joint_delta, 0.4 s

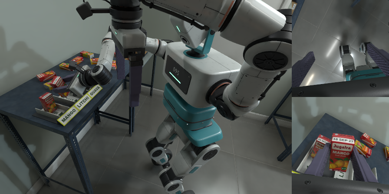R joints 108 13 -108 88 -131 102 91, 638 -171 148, 68 -58 -44, -50 -81 30, 49. L joints 154 22 -125 77 -34 102 -138, 412 157 313, 0 0 -100, 0 -100 0, 128. Torso joints 328. Base. Camera 512 524 573, -32 -73 -61, -93 35 6

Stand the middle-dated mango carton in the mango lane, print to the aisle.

R459417439401450460715498 L501500500500501500500500 B500500500
